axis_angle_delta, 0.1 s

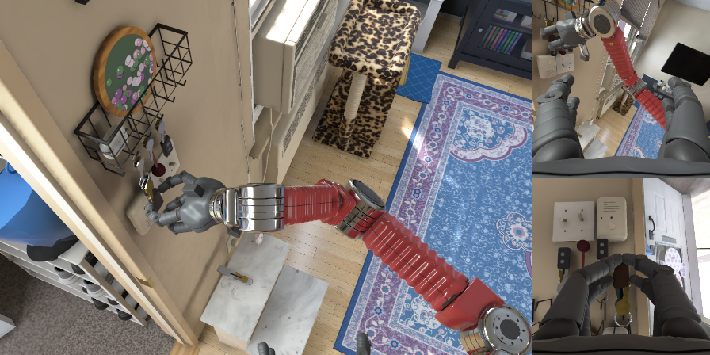R 691 -195 1388, 83 1 -56, -1 100 0, 0, tips 18 -5 146, 18 8 146, -18 20 146, -18 -20 146. L 349 -49 1432, 39 -92 -7, -87 -39 29, 126, tips 18 74 147, 18 -74 147, -18 -74 147, -18 74 147. Camera 375 86 2138, 19 -47 -86, -92 -38 1

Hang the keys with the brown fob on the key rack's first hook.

right position: 0.5 0.1 0.4; rotation: -0.01 1.00 0.00 5.4; gripper: 0.0; thumb: 0.0 0.2 -0.1; index: 0.0 -0.4 -0.1; middle: 0.0 -0.5 -0.2; ring: 0.0 0.5 -0.2
left position: 0.0 0.0 0.0
